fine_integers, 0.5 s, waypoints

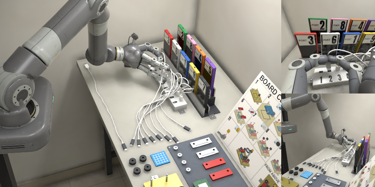R 587 486 96, 97 14 -22, 14 -99 -2, 0, tips 0 -12 157, 30 126 156, 0 7 160, -30 126 156. Base. Camera 361 -1024 1251, 7 74 -67, 100 -9 1
58651,48624,9621,-23688,-1480,-18988,0,0,-1218,15744,3034,12565,15576,0,681,16046,-3034,12568,15590,0,0,0

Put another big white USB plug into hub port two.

59302,48662,8941,-23438,-1823,-19632,0,0,-92,15074,3034,12592,15551,0,-1295,14677,-3034,12595,15565,-1,0,0
